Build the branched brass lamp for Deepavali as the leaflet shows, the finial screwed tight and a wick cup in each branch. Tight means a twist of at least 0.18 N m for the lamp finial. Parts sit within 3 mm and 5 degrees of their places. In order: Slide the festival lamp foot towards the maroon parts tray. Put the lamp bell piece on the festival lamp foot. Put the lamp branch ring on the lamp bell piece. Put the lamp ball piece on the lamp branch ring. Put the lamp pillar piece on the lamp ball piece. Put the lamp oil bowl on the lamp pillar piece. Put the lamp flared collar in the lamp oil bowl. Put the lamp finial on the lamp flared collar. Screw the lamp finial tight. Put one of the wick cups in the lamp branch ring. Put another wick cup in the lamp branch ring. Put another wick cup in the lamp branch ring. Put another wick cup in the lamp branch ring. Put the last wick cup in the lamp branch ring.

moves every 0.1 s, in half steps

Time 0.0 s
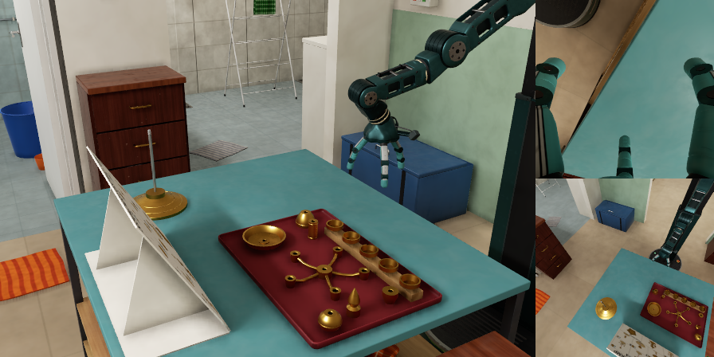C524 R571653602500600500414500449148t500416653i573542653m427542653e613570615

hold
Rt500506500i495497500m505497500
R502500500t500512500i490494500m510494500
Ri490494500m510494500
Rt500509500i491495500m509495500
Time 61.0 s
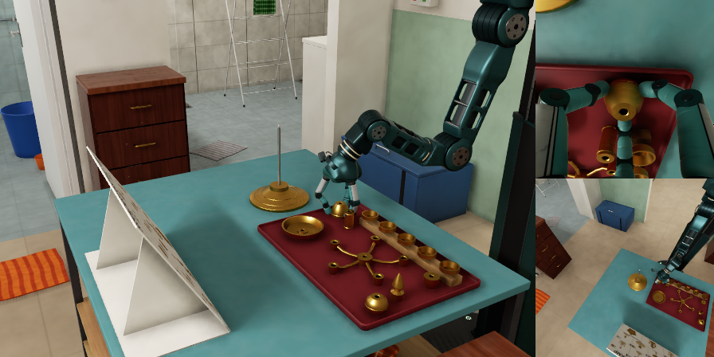C524 R541667569500600500600500502042t500470652i524514652m475515651e616634591

R498496498
R498494498
R500492498
R500490500
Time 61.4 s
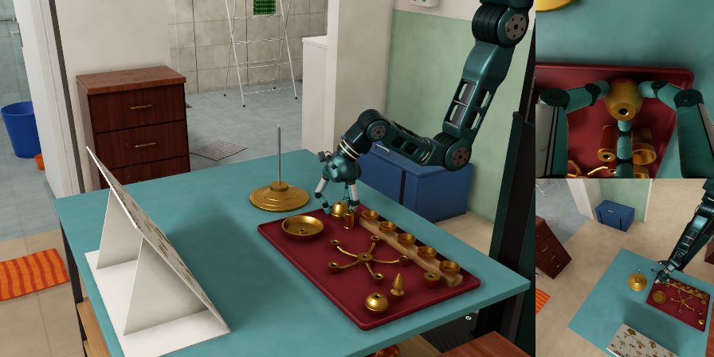C524 R541666568500600500600500502042t500470652i524514652m475515651e616634591

R500490500
R500490500
R500488500
R500486500
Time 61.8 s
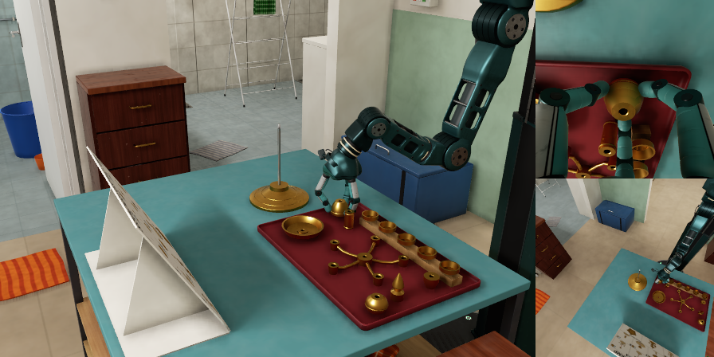C524 R541664568500600500600500502042t500470652i524514652m475515651e615634590

R500488500
R500492500
hold
hold
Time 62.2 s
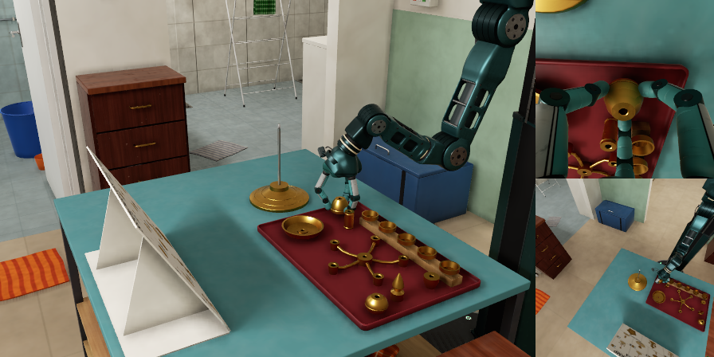C524 R541663568500600500600500502042t500470652i524514652m475515651e614634590

hold
R502482498500502498500
R503468492
R503462481500504500500
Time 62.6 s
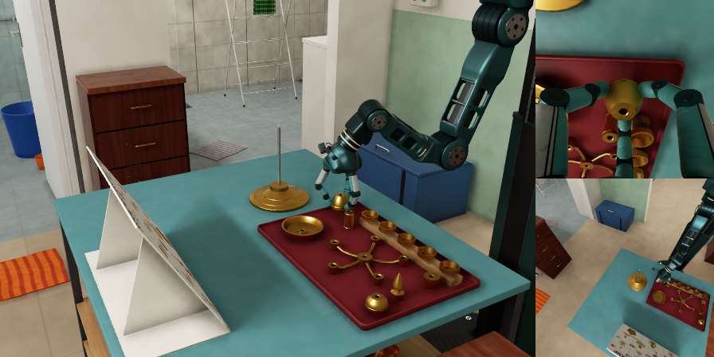C524 R541659567500600500600500501042t500470652i524514652m475515651e613633589

R506466471500506500500
R508468460500508500500
R509472448500508500500
R511480434500510500500
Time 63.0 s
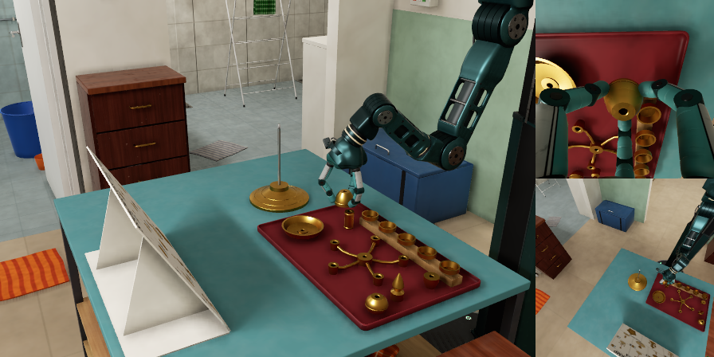C524 R543653558500600500600500495042t500470652i524514652m475515651e610631585

R511488422500512500500
R512494415500512500500
R511498411500512500500
R512500413500514500500
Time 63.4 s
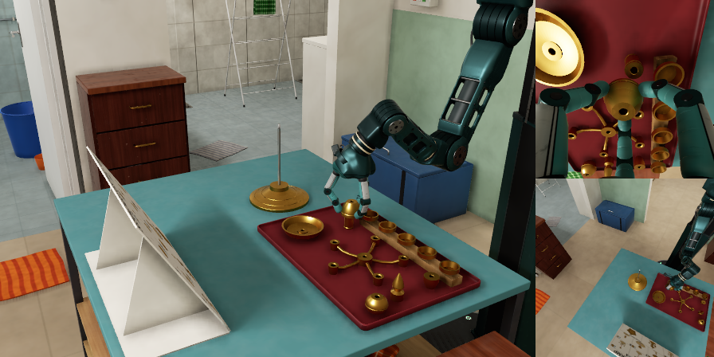C524 R545653541500600500599500486042t500470652i524514652m475515651e608628575

R512504413500514500500
R512506415498512500500
R510508418498512502500
R510510428500510502500
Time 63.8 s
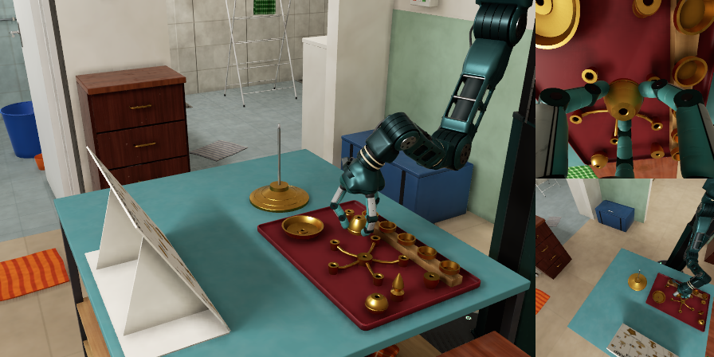C524 R547654523499600500597501477042t500470652i524514652m475515651e606623565

R508512440500510500500
R507512450498508500500
R506512457498506500500
R505514463500504500500
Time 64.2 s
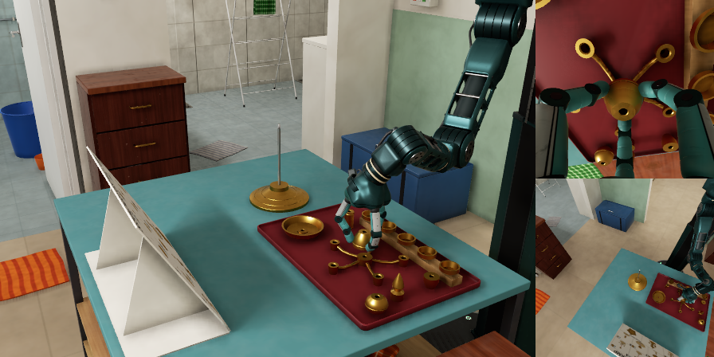C524 R548658513499600500596500472042t500470652i524514652m475515651e606619558

R504514471500504500500
R504508483
hold
hold
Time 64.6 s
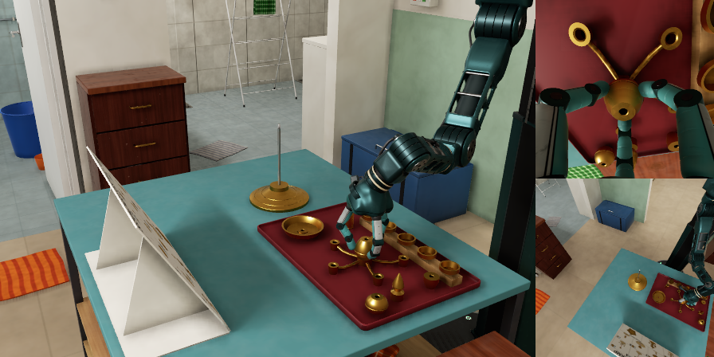C524 R549660510499600500596501471042t500470652i524514652m475515651e605617556

hold
hold
R500498500
R500502500
R500510500500502500500
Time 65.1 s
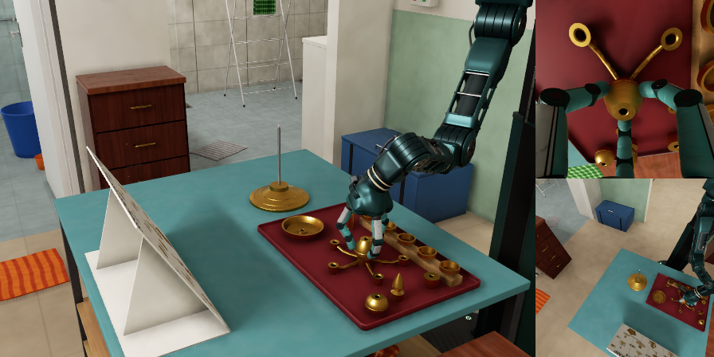C524 R549660510499600500596501471042t500470652i524514652m475515651e605617556

R500516500
R500514500
R500512500t500513495i483490492m516491493
Rt500499500i499500500m501500500
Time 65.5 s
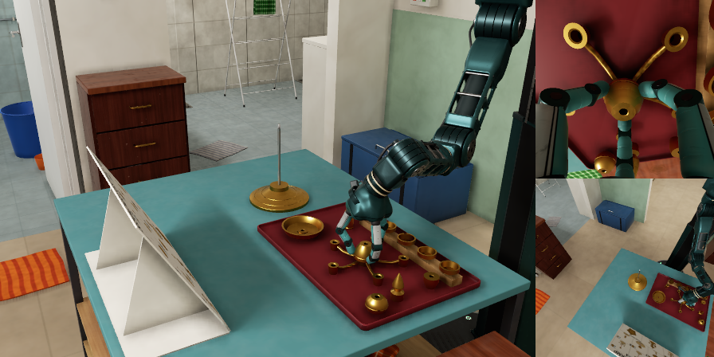C524 R549663510499600500595501470042t500470652i524514652m475515651e606617556

Ri501500500m499500500
Rt500499500i501501500m499501500
Rt500499500i501501500m499501500
Rt500498500i502501500m498501500
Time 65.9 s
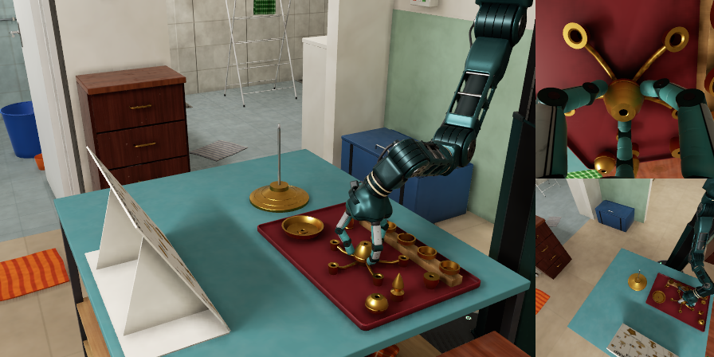C524 R549663510499600500595501470047t500467652i526515652m472516652e606618556

Rt500496500i503502500m497502500
hold
Rt500499500i504502500
Ri503502500
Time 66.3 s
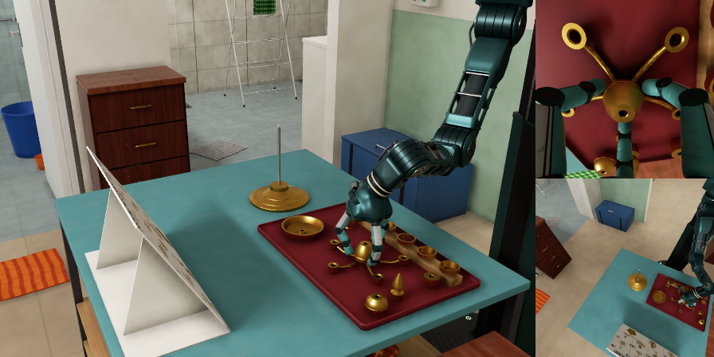C524 R549663510499600500595500470054t500464652i529517652m470518652e606618556

R500498502497500505500t500500501m499501500
R500498502491500509500t500499500
R501500504488500512500t500499500
R500500502488500512500
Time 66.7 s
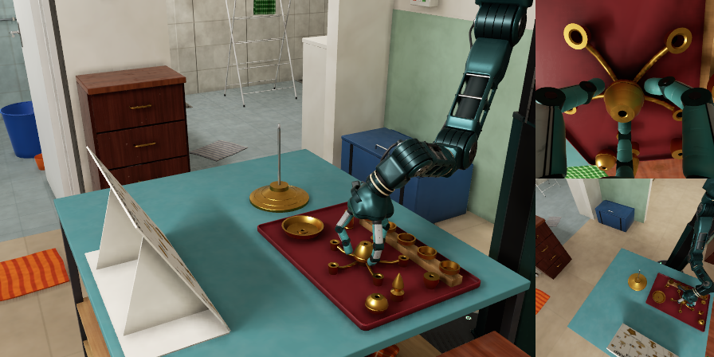C524 R549663510494600495595504470056t500463652i531518652m469518652e608621559

R500500502491500509500
R500500500495500505500
hold
hold
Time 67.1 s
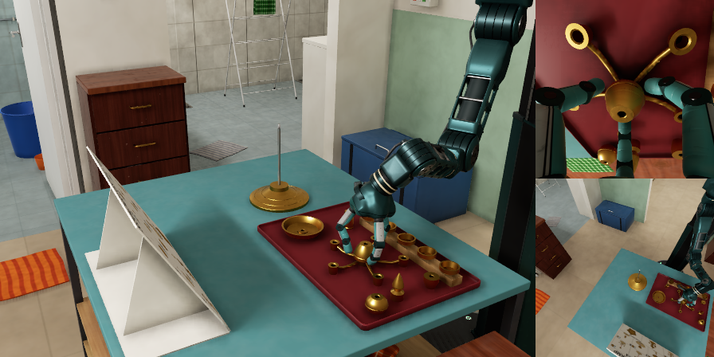C524 R549663510490599490595507470057t500463652i531518652m469518652e610623561

Rt500502500i498499500m501499500
Rt500504500i496498500m503498500
Rt500504500
Rt500504500i496498500m503498500
Rt500504500i496498500m503498500
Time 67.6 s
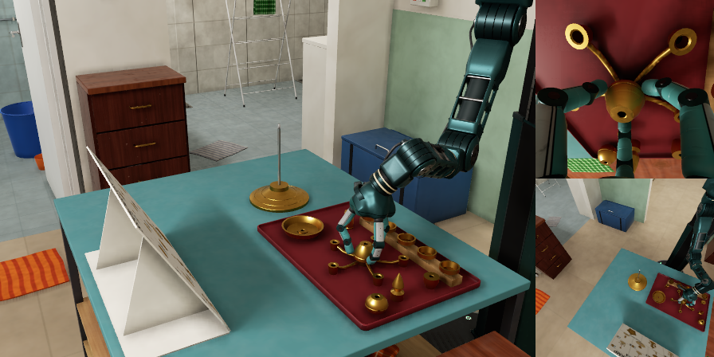C524 R549663510490599490595507470049t500467652i528516652m471517652e610623561

Rt500504500i496498500m503498500
Rt500501500i499500500m499501500
Rt500509497i488493495m511494496
Rt500518492i477486488m523487489
Rt500526488i468482481m532482482
Rt500524489m530482483
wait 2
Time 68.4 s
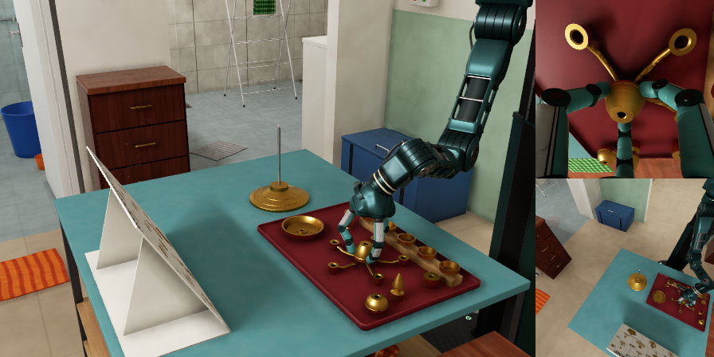C524 R549663510490599490595507470042t500471651i524514652m474515651e610623561

R498478502i471483483
R497456507
R487442520
R479442537
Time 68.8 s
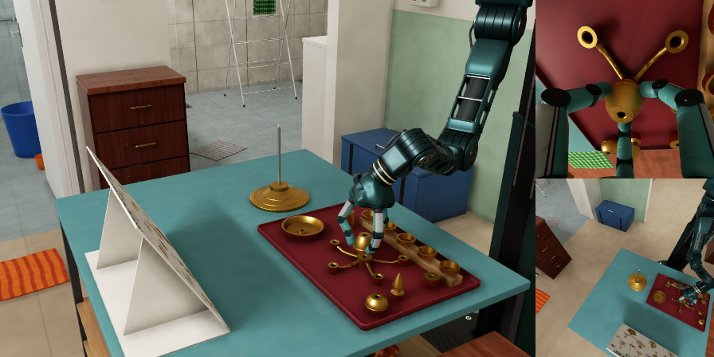C524 R548656512490599490595507470042t500471651i524514652m474515651e609622561

R466440559
R457438577
R450438590
R447438595
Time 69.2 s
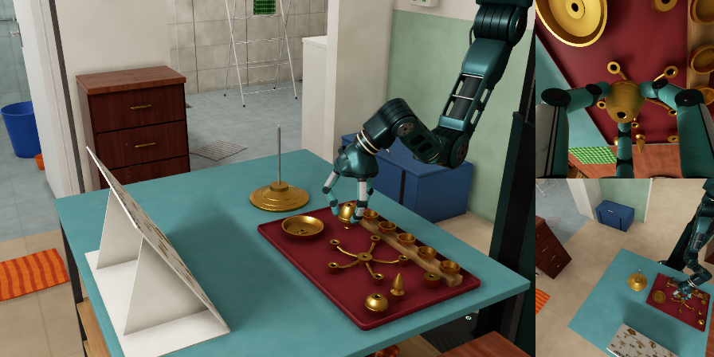C524 R539644526490599490595507470042t500471651i524514652m474515651e603622566

R447438597
R445438597
R445440597
R446442599
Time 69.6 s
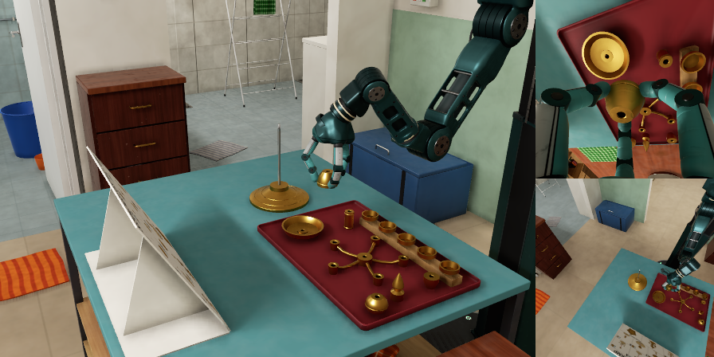C524 R528632546490599490595507470042t500471651i524514652m474515651e593619572

R446442599
R446442599500500502500
R446442599
R446444599
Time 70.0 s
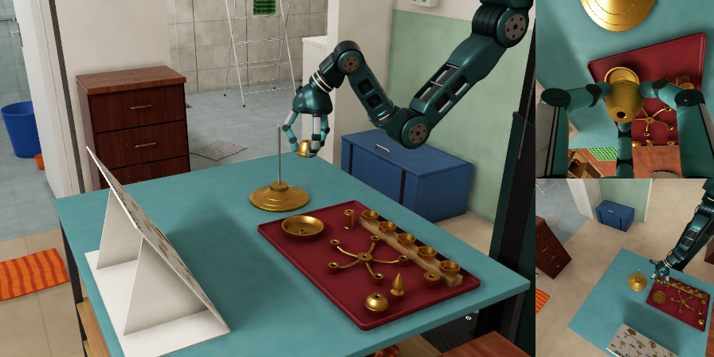C524 R517620567489599490595507470042t500471651i524514652m474515651e582613581

R446446599
R447452597
R454462585
R462472572
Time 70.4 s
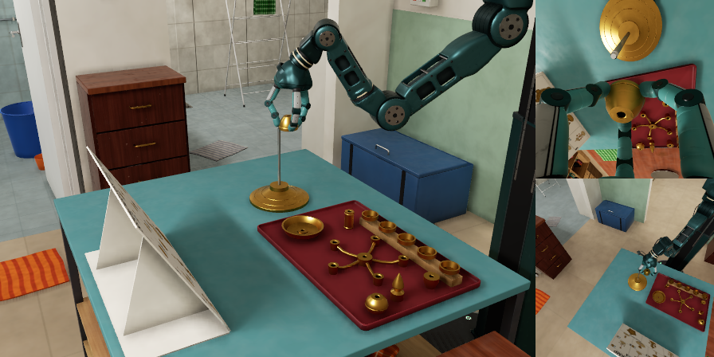C524 R506611586490599490595507470042t500471651i524514652m474515651e572605592

R470488557
R476498544
R488502526
R495500509
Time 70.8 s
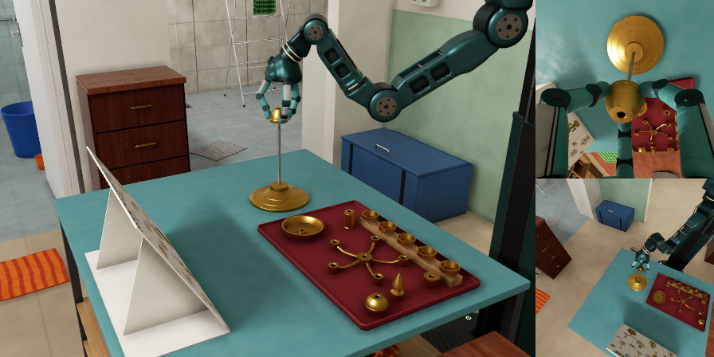C524 R501610596490599490595507470042t500471651i524514652m474515651e570602598

R500498500
hold
hold
hold
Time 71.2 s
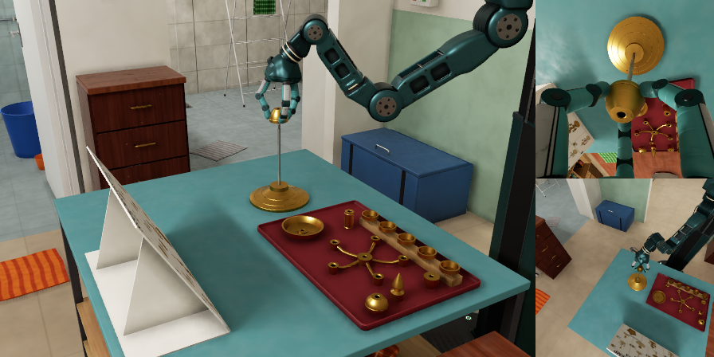C524 R501610596489599490595507470042t500471651i524514652m474515651e570602598

R502510502
R503522504
R502532502
R502538500498498500500
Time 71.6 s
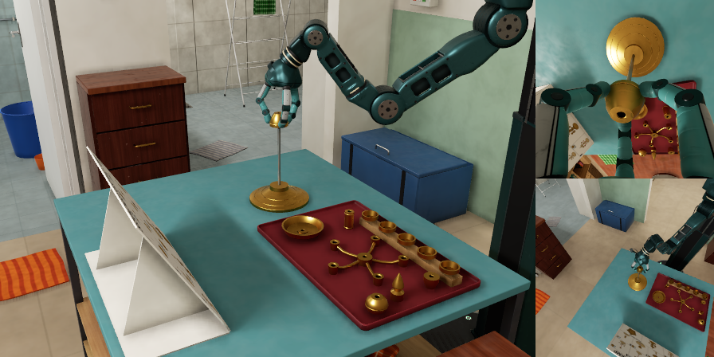C524 R501614596489599490595507469042t500471651i524514652m474515651e572604598

R502546500496498503500
R502550502495500505500
R505548503488500512500
R507546507481500521500
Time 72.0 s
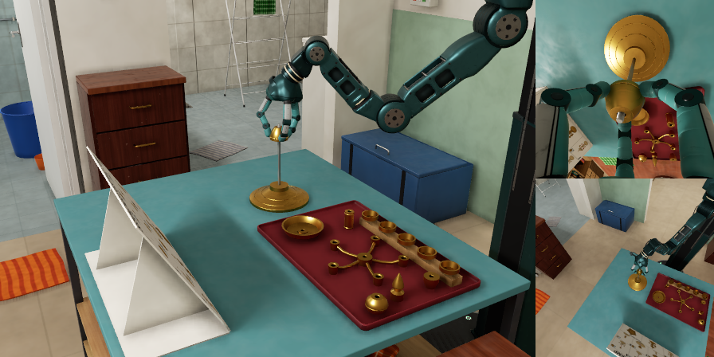C524 R501624596486598485595509470042t500471651i524514652m474515651e577611600

R509548509475500526500
R512550510475500526500
R509548509477500524500i473485485m530482483
R509544507481500519500
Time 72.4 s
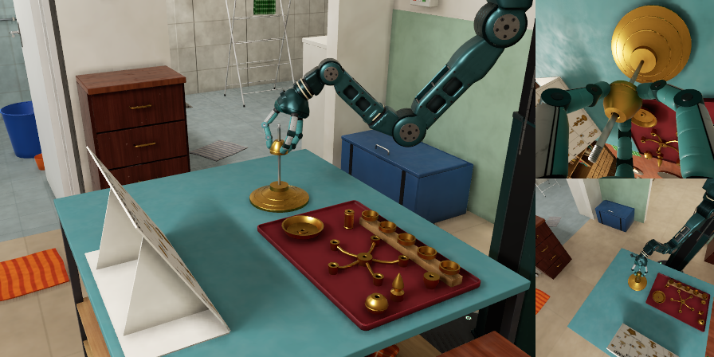C524 R502634597469590470592521468040t500471651i521512650m473515652e591623604

R507552505488500512500i475487487m530481482
R505566503t500524489i476487488m530481482
R505574503i477488489m530481482
R505570503i477488489m530481482
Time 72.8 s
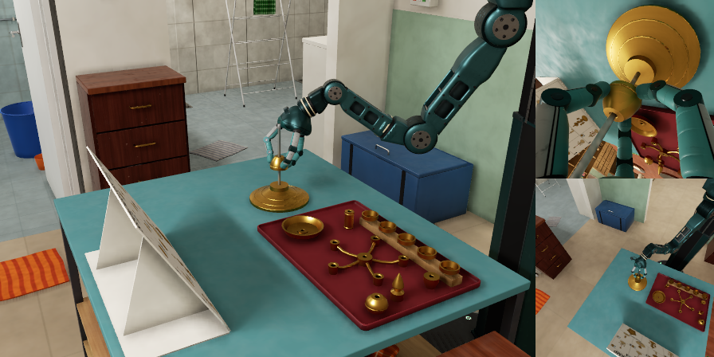C524 R502646597465587466591524466039t500471651i521512649m473515652e598627605

R504556501i477488489m530480482
R504540501i477488489m530480482
R505520503i477488489m530480482
R505508503i477488489m530480482
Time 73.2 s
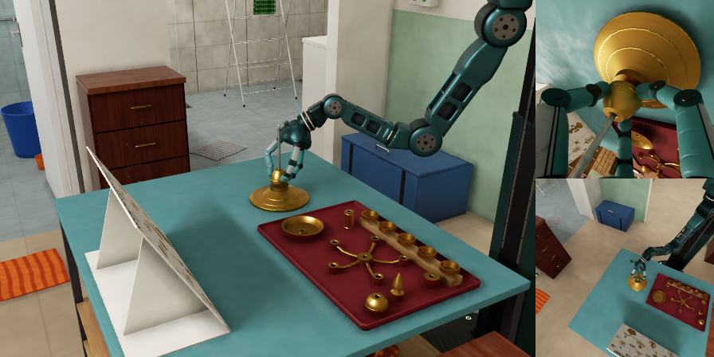C524 R502654597465587466591524466039t500471651i521512649m473515652e601629604

Ri477488489m530480481
Ri477489489m530479481
R500498502i477489490m530479481
Ri478489490m530479481
